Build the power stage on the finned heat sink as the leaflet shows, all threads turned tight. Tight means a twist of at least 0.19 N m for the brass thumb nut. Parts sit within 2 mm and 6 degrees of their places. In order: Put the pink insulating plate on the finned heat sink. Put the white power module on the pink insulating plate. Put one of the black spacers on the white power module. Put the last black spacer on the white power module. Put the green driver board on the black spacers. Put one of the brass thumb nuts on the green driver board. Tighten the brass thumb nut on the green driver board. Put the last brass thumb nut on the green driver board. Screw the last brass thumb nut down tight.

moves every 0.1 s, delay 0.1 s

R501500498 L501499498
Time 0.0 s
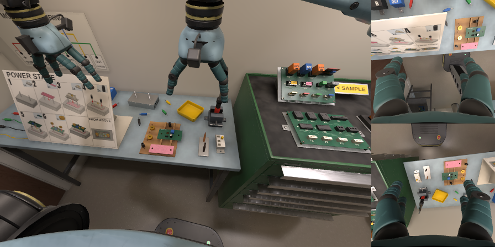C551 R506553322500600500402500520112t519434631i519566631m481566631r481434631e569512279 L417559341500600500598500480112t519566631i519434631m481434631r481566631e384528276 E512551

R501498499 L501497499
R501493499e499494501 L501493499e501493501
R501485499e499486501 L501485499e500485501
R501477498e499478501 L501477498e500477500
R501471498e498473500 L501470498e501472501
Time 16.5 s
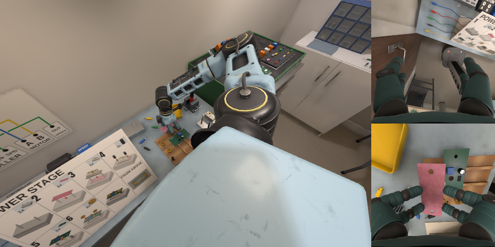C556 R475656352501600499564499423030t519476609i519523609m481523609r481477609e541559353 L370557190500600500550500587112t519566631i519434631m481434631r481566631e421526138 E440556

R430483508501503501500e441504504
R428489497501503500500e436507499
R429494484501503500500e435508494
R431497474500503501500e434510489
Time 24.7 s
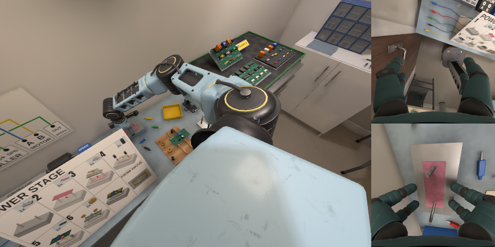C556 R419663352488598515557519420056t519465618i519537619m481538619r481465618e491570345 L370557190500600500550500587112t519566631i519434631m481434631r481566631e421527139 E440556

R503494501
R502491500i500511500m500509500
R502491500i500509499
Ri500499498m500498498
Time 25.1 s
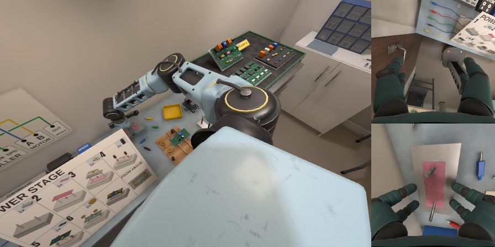C556 R420662351488598516557520420059t519465618i519540620m481540620r481465618e493569345 L370557190500600500550500587112t519566631i519434631m481434631r481566631e422527138 E440556

Ri500496497m500496497
Ri500495497m500496497
hold
Rm500499499
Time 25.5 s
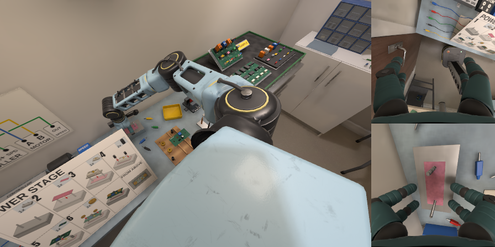C556 R420660351487598517557521421056t519465618i519536618m481536618r481465618e493568345 L370557190500600500550500587112t519566631i519434631m481434631r481566631e422527138 E440556

hold
Rt500496504i500504504m500505504r500496504
Rt500486511i500515511m500515511r500486511
Rt500479513i500520513m500520513r500480513
Rt500475509i500523510m500523510r500477510
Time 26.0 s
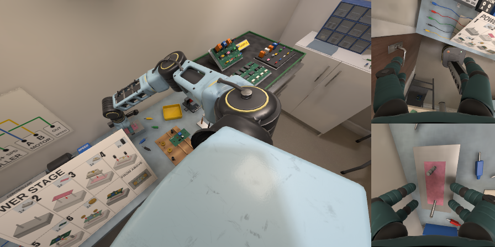C556 R420660351487598517557521421063t519460622i519539621m481540621r481461622e493568345 L370557190500600500550500587112t519566631i519434631m481434631r481566631e422527138 E440556

Rm500515506
Rt500490500i500513501m500512501r500487501
Ri500507500m500507500r500493500
hold
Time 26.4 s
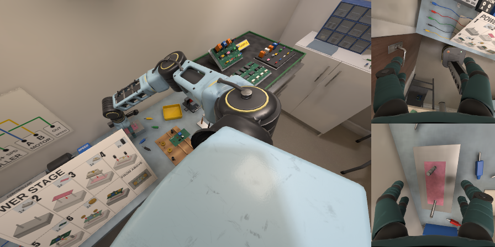C556 R420661351487598517557521421111t519435631i519562631m481562632r481438631e493569345 L370557190500600500550500587112t519566631i519434631m481434631r481566631e422527138 E440556

R502498500t500506500i500493500m500494500r500506500
R504491501500501500500t500513500i500487500m500488500r500512500
R509485502499502500500m500488500
R520486505498506501500t500512500i500489500m500489500r500511500
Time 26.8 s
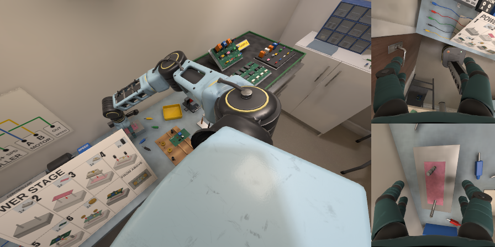C556 R420660351487598517557521420104t519440631i519560631m481560632r481439632e494568346 L370557190500600500550500587112t519566631i519434631m481434631r481566631e422527138 E440556

R534491508497511501500t500512500i500489500m500489500r500511500
R548496512496516501500t500512500i500488500m500489500r500511500
R559498515496520501500t500512500i500488500m500489500r500511500
R565499516495522501500t500512500i500489500m500489500r500511500
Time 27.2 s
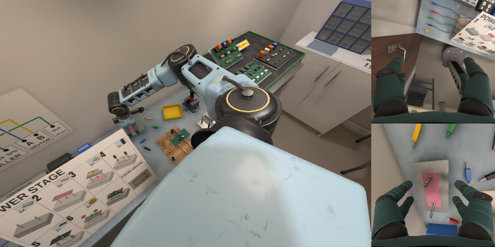C556 R428656353488598516548520415075t519455631i519547631m481547631r481452632e502565350 L370557190500600500550500587112t519566631i519434631m481434631r481566631e422527138 E440556

R568500516495523500500t500510500i500488500m500489500r500511500
R569500516495523500500t500505500i500495500m500490500r500511500
R570500516495523500500t500503500i500495500m500495500r500504500
R570500517495524500500i500497500m500496500r500505500
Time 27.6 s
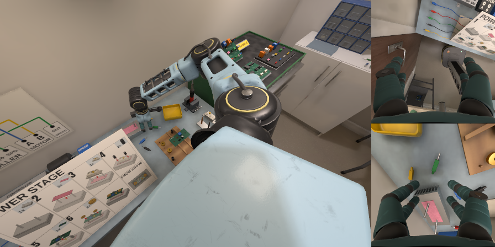C556 R449656358490599514526516405051t519467631i519535631m481535632r481464632e520563354 L370557190500600500550500587112t519566631i519434631m481434631r481566631e421527138 E440556

R569500517495524500500t500506499i500491499m500493499r500507499
R569500516495524500500t500501500i500499500m500499500r500501500
R569500516496524499500i500499500m500499500r500501500
R569500516496524499500r500499500
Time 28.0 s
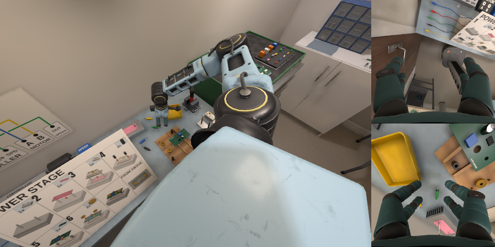C556 R471656364493599510500510401042t519471631i519529631m481530631r481470631e539559354 L370557190500600500550500587112t519566631i519434631m481434631r481566631e421527138 E440556

R569500516496523499500
R568499516496523499500
R569499516496523499500
R568499516497524499500e535488480
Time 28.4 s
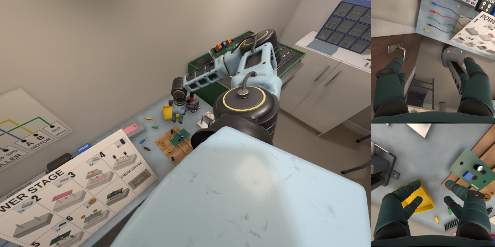C556 R493656369496600507474506404045t519469631i519531631m481531631r481469631e554555349 L370557190500600500550500587112t519566631i519434631m481434631r481566631e421527138 E440556

R569500516497524498500e533490480
R568501516497523498500e529492481
R567502516497523498500e524493483
R561507514497521498500
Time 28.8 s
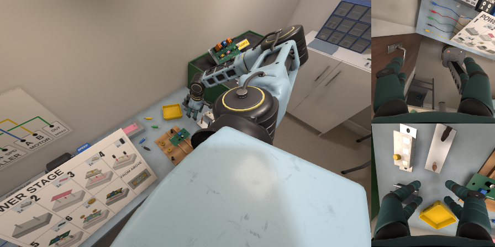C556 R514656375499600504450503414045t519469631i519531631m481531631r481469631e565550343 L370556190500600500550500587112t519566631i519434631m481434631r481566631e421526138 E440556

R551513512498518499500
R540519509499512498500
R524520507500507499500
R512516503
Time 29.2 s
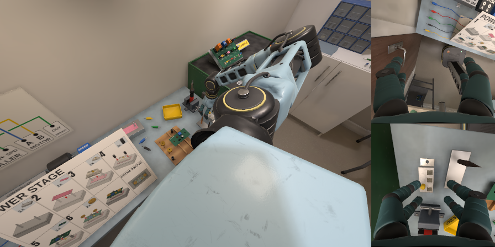C556 R532659379501600501433501426047t519469631i519533631m481531631r481469631e569550340 L370557190500600500550500587112t519566631i519434631m481434631r481566631e421526139 E440556

R505511501
hold
hold
R501500498500500500500
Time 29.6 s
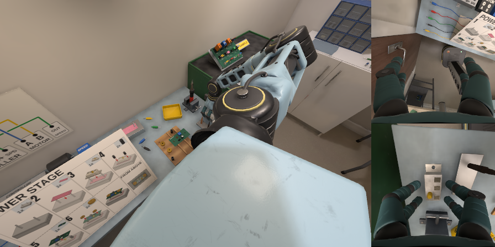C556 R535664380501600501431502428046t519469631i519531631m481531631r481469631e567551341 L370557190500600500550500587112t519566631i519434631m481434631r481566631e421526138 E440556

R500500499
R500500499
hold
hold
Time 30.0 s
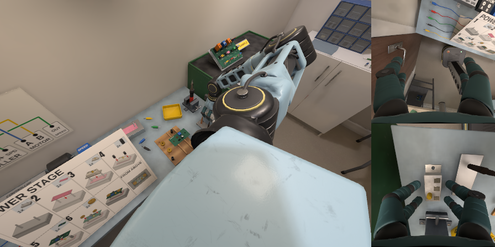C556 R534664380501600501431502428046t519469631i519531631m481531631r481469631e566551341 L370557190500600500550500587112t519566631i519434631m481434631r481566631e421526138 E440556

hold
hold
hold
hold
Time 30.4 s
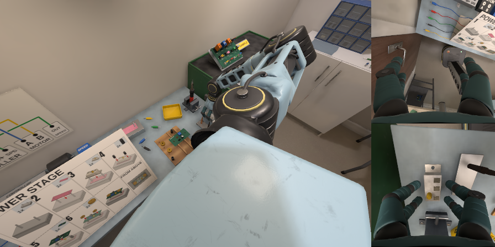C556 R534664380501600501431502428046t519469631i519531631m481531631r481469631e566551342 L370557190500600500550500587112t519566631i519434631m481434631r481566631e421526138 E440556

hold
hold
R500507500500501500500
R500513501500501501500
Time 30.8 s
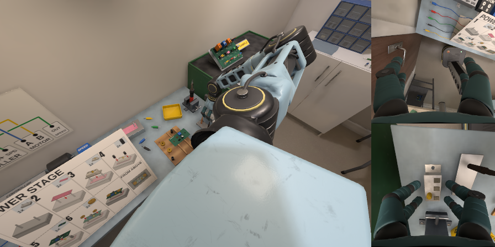C556 R534664380501600501431502428046t519469631i519531631m481531631r481469631e566551341 L370557190500600500550500587112t519566631i519434631m481434631r481566631e421526138 E440556

R500515502
R500512501500501501500
hold
hold
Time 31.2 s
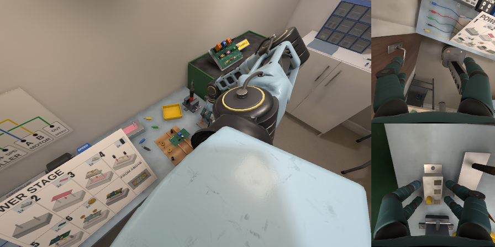C556 R534668380501600501430501429046t519469631i519531631m481531631r481469631e563552344 L370557190500600500550500587112t519566631i519434631m481434631r481566631e421526138 E440556

hold
Rt500506500i500494500m500494500r500506500
Rt500502499i500497499m500497499r500503499
Rt500507498i500488497m500488497r500512497
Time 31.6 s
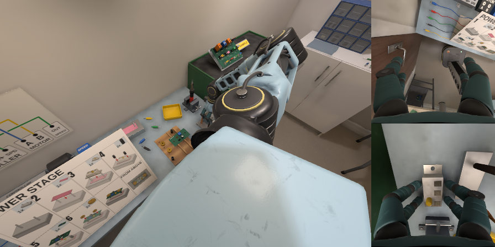C556 R534669380500600501430501429041t519472631i519529631m481529631r481471631e563553344 L370557190500600500550500587112t519566631i519434631m481434631r481566631e421526138 E440556

Rt500505500i500495500m500494500r500505500
Rt500504501
Rt500498501i500501501m500501501r500499501
Rt500504498i500490497m500490497r500510497
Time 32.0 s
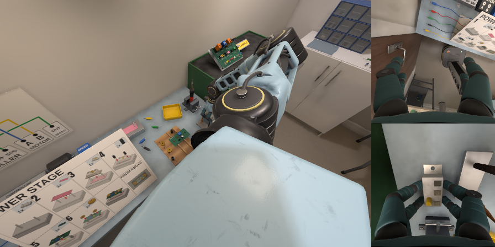C556 R534669380500600501430501429032t519476631i519524631m481524631r481476631e563553344 L370557190500600500550500587112t519566631i519434631m481434631r481566631e421526138 E440556

Rt500511496i500480493m500480493r500520493
Rt500516495i500475490m500475490r500526490
Ri500477491
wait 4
R500499499
hold
hold
R500495499
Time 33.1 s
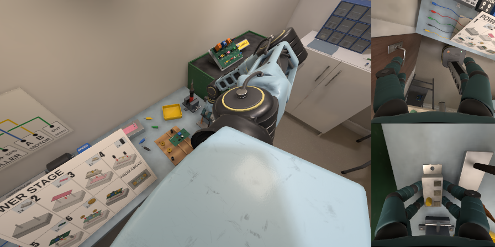C556 R534669380500600501430501429028t519477630i519521630m481522630r481477630e563553344 L370557190500600500550500587112t519566631i519434631m481434631r481566631e421526138 E440556

R500491499
R500481499
R500472498
R498464498500501500500
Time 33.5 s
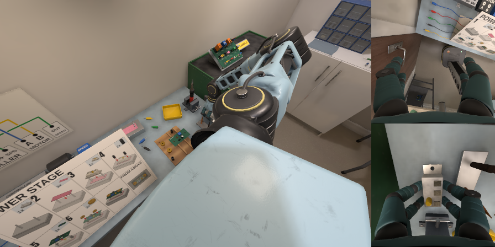C556 R534666380500600501430501429028t519477630i519522630m481522631r481478630e564552343 L370557190500600500550500587112t519566631i519434631m481434631r481566631e421526138 E440556

R493461496500504500500e521492483
R480460493500510500500
R466460489499516500500
R453461485499522500500
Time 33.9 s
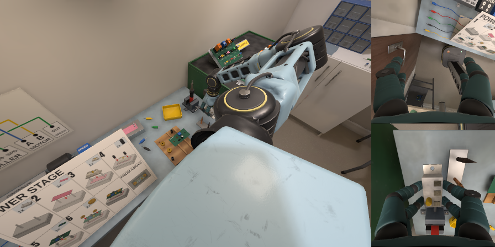C556 R530654379500600501425501434028t519477630i519522630m481522631r481478630e571549338 L370557190500600500550500587112t519566631i519434631m481434631r481566631e421526138 E440556

R444462482500526500500
R440463481500528500500
R438464480500529500500
R438465479500530501500
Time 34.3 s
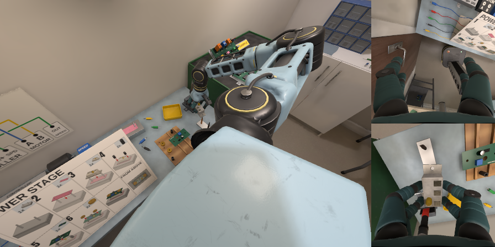C556 R513642374501600501410501457028t519477630i519522630m481522631r481478630e570549338 L370557190500600500550500587112t519566631i519434631m481434631r481566631e421526138 E440556

R436468479500531501500
R434475479500532501500
R432484479500532501500
R431491478500533501500
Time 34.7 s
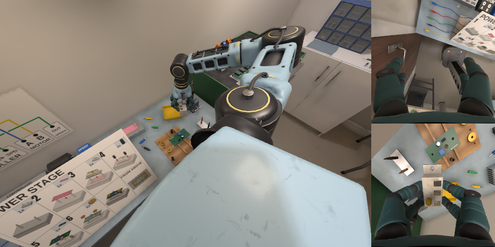C556 R492633367501600501401501490028t519477630i519522630m481522631r481478630e562551345 L370557190500600500550500587112t519566631i519434631m481434631r481566631e421526138 E440556

R431496478500533501500
R431498477500533501500
R431499477500533501500e438509516
R431499477500533501500e433506512
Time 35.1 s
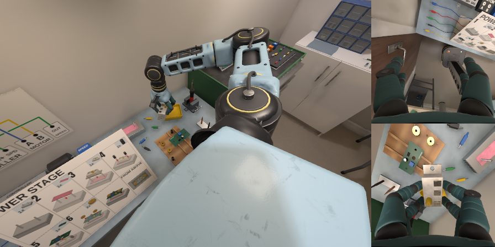C556 R470631360501600500403501526028t519477630i519522630m481522631r481478630e545555352 L370557190500600500550500587112t519566631i519434631m481434631r481566631e421527138 E440556

R431499477500533501500e433505507
R431498478500533501500e431508501
R432498478500533501500e434507496
R438500480500530501500
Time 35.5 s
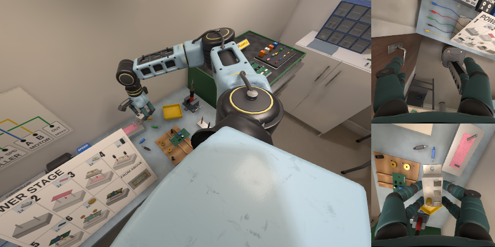C556 R447631353501600500419501559028t519477630i519522630m481522631r481478630e524556355 L370557190500600500550500587112t519566631i519434631m481434631r481566631e422526138 E440556

R447504482500526501500
R462510487500519501500
R477517492500512501500
R490522496
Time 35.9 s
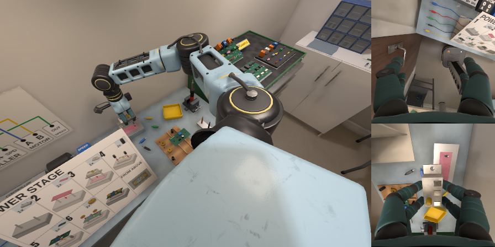C556 R431633348501600499438501579028t519477630i519522630m481522631r481478630e506559353 L370557190500600500550500587112t519566631i519434631m481434631r481566631e422526138 E440556

R497525499
R500525500
R501524500
R501518500
